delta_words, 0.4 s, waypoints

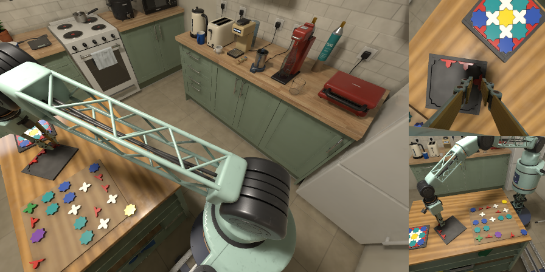R -867 766 497, 0 100 0, 23 0 97, 27. Base. Camera 821, 0 81 58, 100 0 0

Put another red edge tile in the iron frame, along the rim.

R down 13 cw 1 close 11 B500500500
